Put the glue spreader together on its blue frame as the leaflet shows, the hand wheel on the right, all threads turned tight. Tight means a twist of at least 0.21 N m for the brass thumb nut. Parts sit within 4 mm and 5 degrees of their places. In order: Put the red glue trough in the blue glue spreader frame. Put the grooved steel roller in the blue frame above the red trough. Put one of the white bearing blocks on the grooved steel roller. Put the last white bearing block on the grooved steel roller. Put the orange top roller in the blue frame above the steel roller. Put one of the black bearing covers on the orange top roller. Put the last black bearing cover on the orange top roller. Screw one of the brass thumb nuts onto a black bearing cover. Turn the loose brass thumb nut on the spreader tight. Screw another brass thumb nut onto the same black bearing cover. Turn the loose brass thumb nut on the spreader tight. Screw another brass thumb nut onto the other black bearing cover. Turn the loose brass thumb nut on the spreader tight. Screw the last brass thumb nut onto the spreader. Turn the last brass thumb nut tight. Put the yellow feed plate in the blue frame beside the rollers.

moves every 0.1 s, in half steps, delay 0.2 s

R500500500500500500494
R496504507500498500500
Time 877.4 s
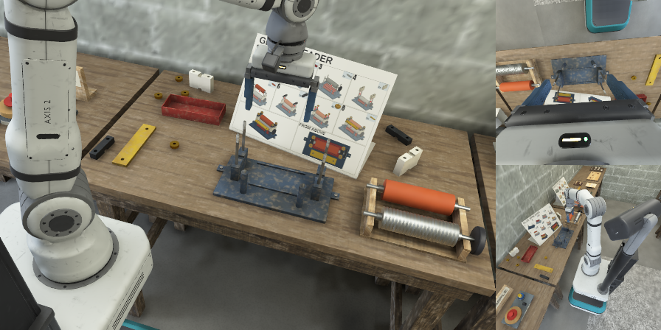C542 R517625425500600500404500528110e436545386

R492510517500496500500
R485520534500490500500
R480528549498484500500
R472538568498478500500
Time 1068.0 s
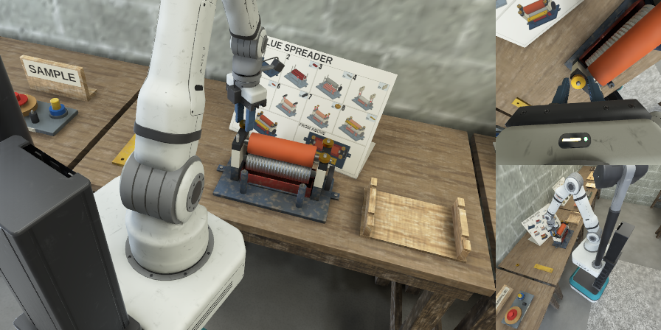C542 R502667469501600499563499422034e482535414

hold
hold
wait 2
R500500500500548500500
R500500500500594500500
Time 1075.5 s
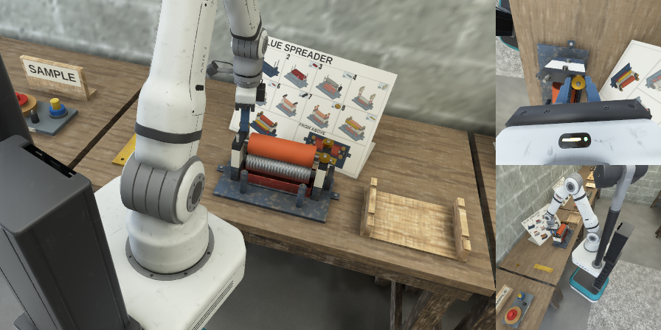C542 R502667469501600499511501599025e483535415

R498498500502554500500
R498498500500542500500
R500500500500482500500
hold
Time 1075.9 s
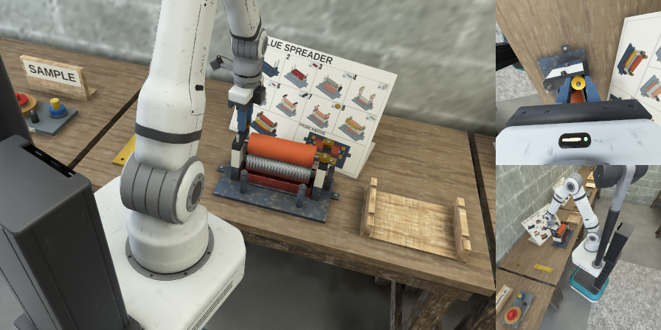C542 R502667469500600500545500589026e483535415

hold
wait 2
R500500500500500500510
R500500500500500500509
hold
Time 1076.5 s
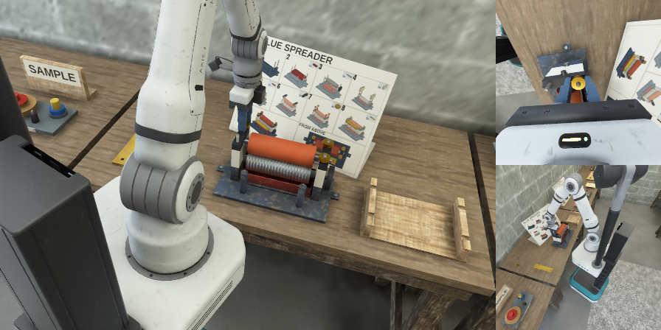C542 R502667469501600500535500594025e483535415

hold
hold
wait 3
R500484498
R498468500500498500514
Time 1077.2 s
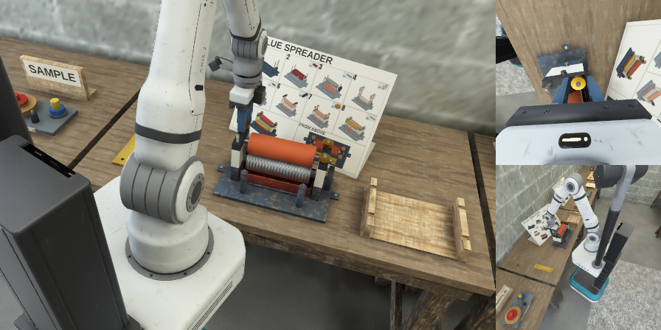C542 R502667469501600500535500594034e483535415

R492452509500494500500
R481446521500486500500
R459462549500472500500
R438486573500460500500
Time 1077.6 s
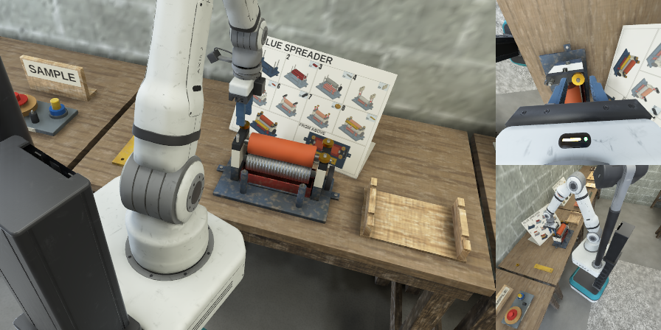C542 R501660470501600500532500595047e481533411

R425510586498450500500
R424520588500444500500
R425524584500438502500
R425526584500434502500
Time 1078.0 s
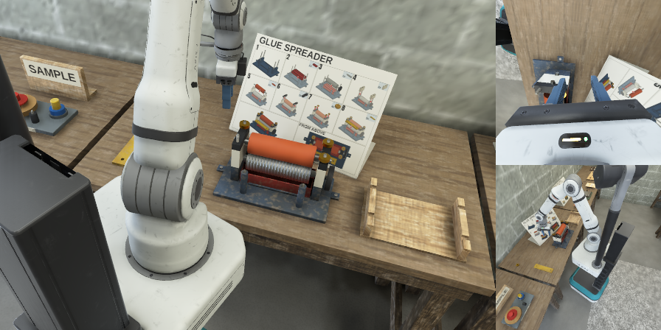C542 R488658485501600499503501600048e477535416

R425530584500432502500
R427532585502430500500
R427534585502430500500
R427536585502428502500
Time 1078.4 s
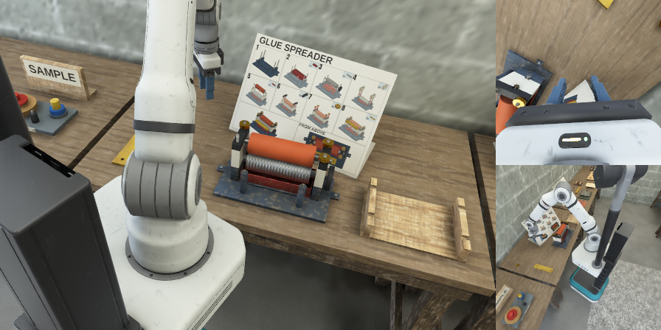C542 R473664502501600499457501591048e471543430

R427536583500428502500
R427536583502428502500
R428538581502430500500
R428542581502432500500
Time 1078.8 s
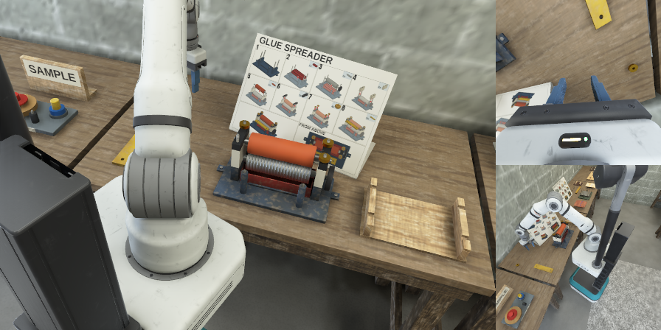C542 R458671519500600499419501558048e464554444

R430544581502436500500
R432546580500438500500
R433550578500442500500
R435556574502448502500
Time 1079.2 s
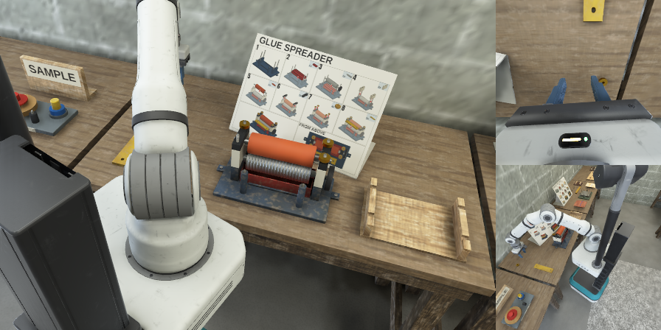C542 R443680535500600499401500514048e456570456

R448556561502460502500
R462552543502470500500
R481544523502484500500
R494534509502492500500
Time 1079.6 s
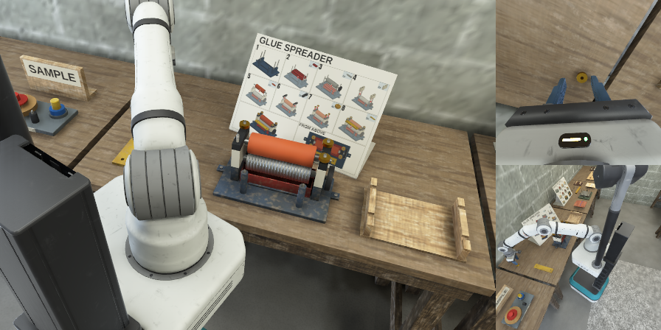C542 R431691549500600499402500480048e449592465

R500520502
R500510500
R500504500
hold
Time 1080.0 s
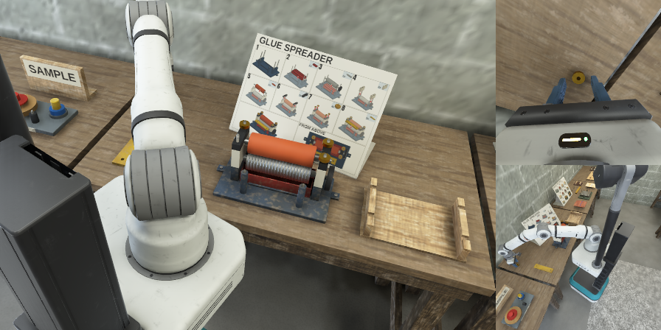C542 R430697551500600500403500474048e448601468

hold
hold
R500512498500502500500
R500524498
R500526500
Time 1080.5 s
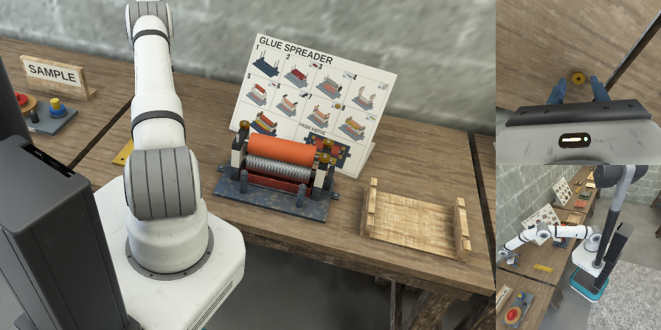C542 R430697551500600500403500475048e448601468

R500516502
R500506500
hold
hold
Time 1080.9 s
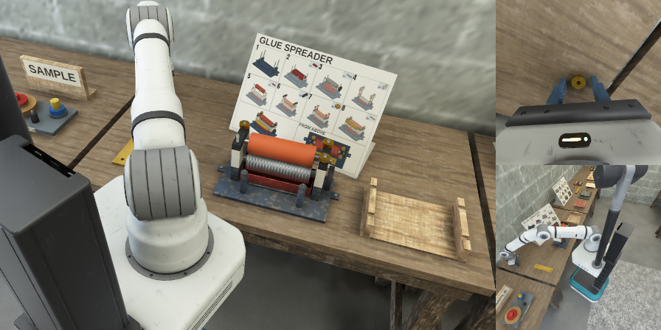C542 R430702551500600500403500475048e448604468

R500498500500500500468
hold
hold
R500500500
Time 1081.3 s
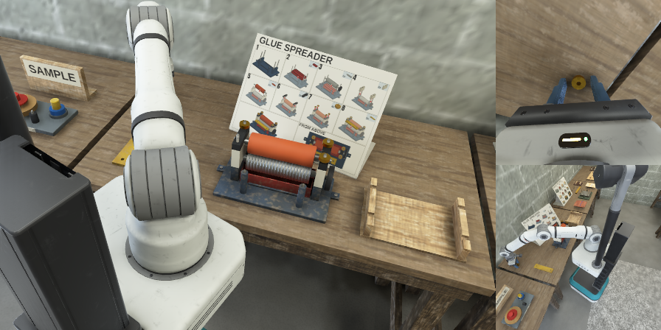C542 R430702551500600500403500475042e448604468

hold
hold
hold
hold
